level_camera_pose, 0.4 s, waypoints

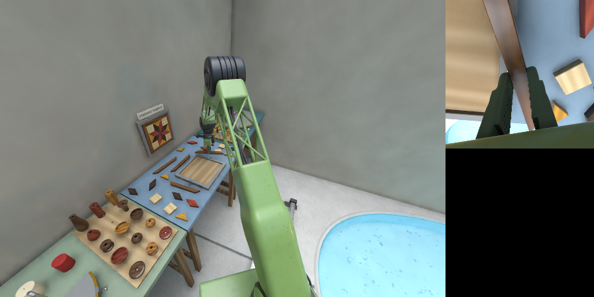R -100 663 875, 0 100 0, 8 0 100, 20. Base. Head -12 36. Camera 721, 0 58 81, 100 0 0
R475666469500600500508500600020 B500500500 E500500

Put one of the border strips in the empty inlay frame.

R479666451500600500463500593012 E501500
